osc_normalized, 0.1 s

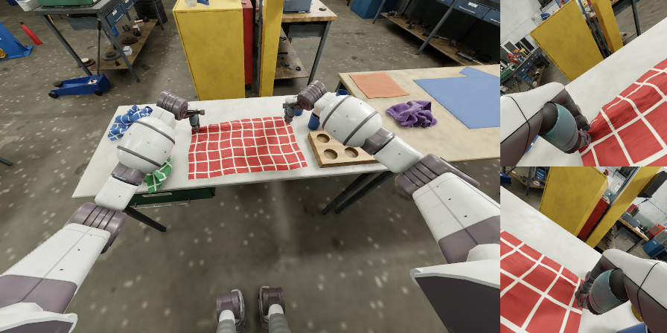R 857 -274 841, 4 -1 -100, 100 1 4, 0, tips 21 50 154, 31 60 154, 6 58 153. L 843 209 840, 3 1 -100, -100 -2 -3, 0, tips 20 -44 154, 28 -62 155, 5 -61 154. Base. Camera 179 -6 1444, 55 -5 -84, -9 -100 0

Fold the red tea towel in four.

[-0.015, 0.001, 0.039, 0.000, -0.007, 0.000, 1.00, -0.014, -0.096, 0.039, 0.008, 0.074, 0.026, -0.005, 0.044, 0.016, -0.013, -0.001, 0.038, -0.004, -0.009, 0.000, 0.99, 0.000, 0.000, 0.000, 0.000, 0.000, 0.000, 0.000, 0.000, 0.000, 0.000, 0.000, 0.000]
